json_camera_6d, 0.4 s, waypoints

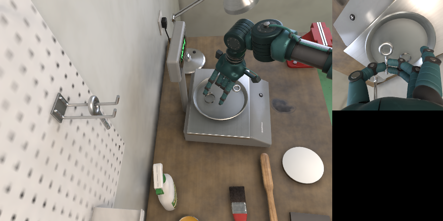R 232 -105 986, 6 47 88, -70 65 -30, 2, tips 0 -13 128, 35 81 144, 12 7 131, -12 7 130, -35 88 140. Camera 985, -14 -52 -84
{"arm": {"position": [0.232, -0.105, 0.986], "rotation": [0.713, 0.601, -0.363, -0.699, 0.650, -0.297], "gripper": 0.002, "thumb": [0.000, -0.013, 0.128], "index": [0.035, 0.081, 0.144], "middle": [0.012, 0.007, 0.131], "ring": [-0.012, 0.007, 0.130], "little": [-0.035, 0.088, 0.140]}}

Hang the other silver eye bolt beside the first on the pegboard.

{"arm": {"position": [0.232, -0.106, 0.974], "rotation": [0.649, 0.669, -0.362, -0.760, 0.589, -0.274], "gripper": 0.000, "thumb": [0.000, -0.009, 0.126], "index": [0.035, 0.078, 0.145], "middle": [0.012, 0.005, 0.129], "ring": [-0.012, 0.005, 0.129], "little": [-0.035, 0.082, 0.143]}}
